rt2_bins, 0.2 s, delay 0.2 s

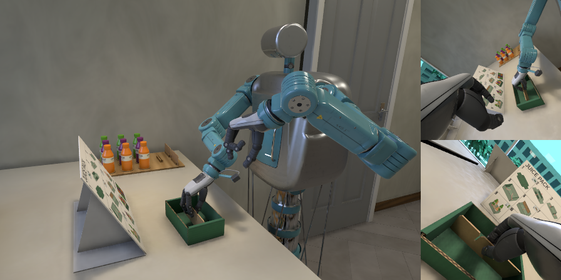R 468 129 898, 9 -1 -100, 99 12 9, 0, tips 16 40 124, 22 53 125, 4 53 125. L 431 377 1170, 10 -17 -98, -49 85 -20, 17, tips 15 -24 124, 15 -70 125, 6 -43 74. Base. Camera 738 991 1408, -34 -90 -27, -94 35 2

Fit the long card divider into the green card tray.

0 128 128 128 128 128 128 255 128 126 129 128 129 129 128 128 128 128 128 128 128 128 128 209 128 128 128 128 128 128 128 128 128 128 128 128
